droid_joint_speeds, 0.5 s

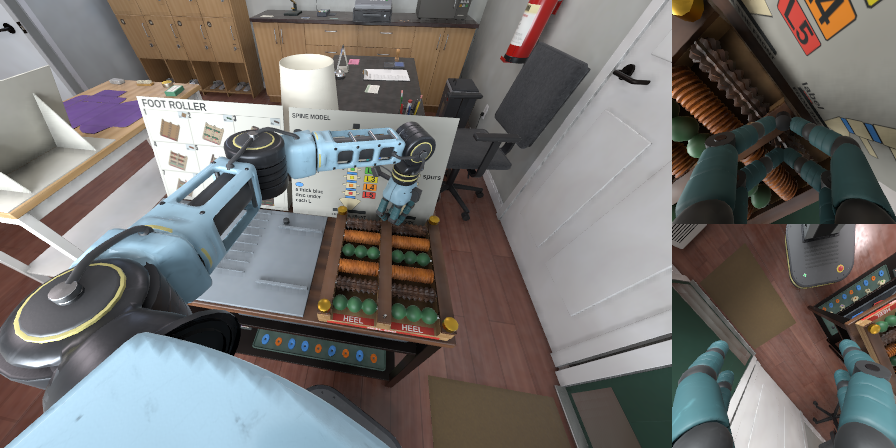R joints 122 84 -91 132 114 -110 -29, 316 -302 263, 0 0 -100, 16 99 0, 112, tips 19 -66 131, 19 66 131, -19 66 131, -19 -66 131. L joints 85 27 -90 69 -94 86 29, 574 152 70, 0 0 -100, 97 -22 0, 12, tips 18 13 130, 19 -15 131, -19 -6 127, -19 5 128. Torso joints 611. Base. Head 33 49. Camera 120 42 548, 55 36 -75, 55 -84 0

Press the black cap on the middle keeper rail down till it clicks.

[0.00, 0.00, 0.00, 0.00, 0.00, 0.00, 0.00, 0.00, 0.000, 0.000, 0.000, 0.000, 0.000, 0.000, 0.000, 0.000, 0.000, 0.000, 0.000, 0.000, 0.00, -0.01, 0.00, -0.01, 0.00, 0.00, -0.02, 0.75, 0.000, 0.042, 0.011, 0.000, -0.056, 0.018, 0.000, -0.047, 0.015, 0.000, 0.047, 0.016, 0.000, 0.000, 0.000, 0.000, 0.00, 0.00]
